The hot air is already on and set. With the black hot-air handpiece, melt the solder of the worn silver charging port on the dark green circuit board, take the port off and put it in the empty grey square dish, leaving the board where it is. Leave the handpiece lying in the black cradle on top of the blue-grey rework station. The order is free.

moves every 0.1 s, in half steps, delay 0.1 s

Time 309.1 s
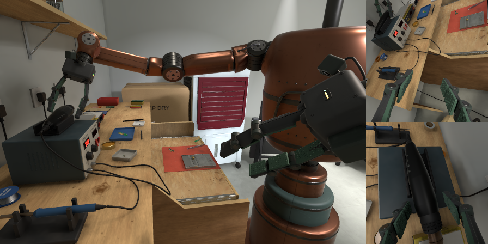C517 R399540416481583448407467481072e489506484 L527540327441563550578561515064e645520325

R515446532
R521432543
R534426549
R548424552
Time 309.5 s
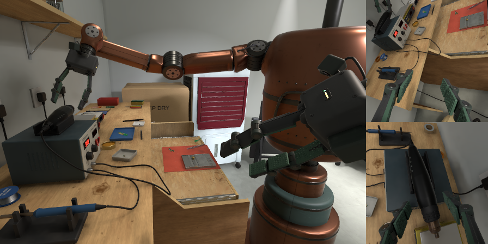C517 R402531422481583448407467481072e489504491 L527540327441563550577561515064e645520325

R555430549
R553440544
R542458530
R524476516
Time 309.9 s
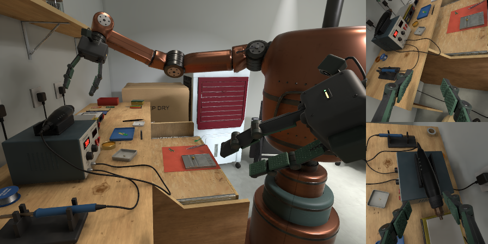C517 R410521429480583448408467481072e491503502 L527540327441563550577561515064e645520325

hold
hold
hold
hold
hold
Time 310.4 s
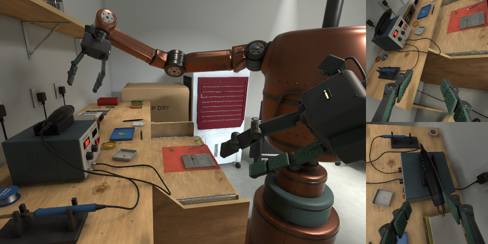C517 R411519430481583448407467481072e491503503 L527540327441563550578561515064e645520325

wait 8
R497504497507502503500
R492508492515504506496e493494480
R486512486524508510500
R482516482532510511495
